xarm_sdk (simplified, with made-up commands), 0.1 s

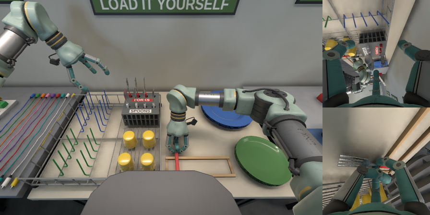R 384 -64 777, -45 1 -89, -89 0 45, 13, tips 0 25 109, 9 3 144, -9 3 144. L 594 278 1009, 8 -42 -90, 90 42 -11, 109, tips 0 63 146, 54 -31 147, -54 -31 146. Base. Head 0 46. Camera 107 1 1330, 69 0 -72, 0 -100 0
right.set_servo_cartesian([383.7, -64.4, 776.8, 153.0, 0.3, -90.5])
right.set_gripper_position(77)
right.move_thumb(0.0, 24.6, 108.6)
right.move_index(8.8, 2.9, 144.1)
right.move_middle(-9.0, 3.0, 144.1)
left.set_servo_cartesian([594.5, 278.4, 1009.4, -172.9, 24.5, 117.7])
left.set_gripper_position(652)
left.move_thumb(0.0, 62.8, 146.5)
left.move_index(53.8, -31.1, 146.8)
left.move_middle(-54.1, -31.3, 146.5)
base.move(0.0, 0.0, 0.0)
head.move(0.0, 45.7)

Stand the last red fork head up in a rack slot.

right.set_servo_cartesian([384.9, -63.6, 783.5, 153.7, 0.5, -89.7])
right.set_gripper_position(1)
right.move_thumb(0.0, 24.5, 108.5)
right.move_index(1.6, 1.6, 140.7)
right.move_middle(-2.0, 1.5, 140.4)
left.set_servo_cartesian([594.5, 278.3, 1009.4, -172.9, 24.5, 117.7])
left.set_gripper_position(655)
left.move_thumb(0.0, 62.7, 146.4)
left.move_index(53.4, -30.7, 146.8)
left.move_middle(-54.4, -31.7, 146.5)
base.move(0.0, 0.1, 0.0)
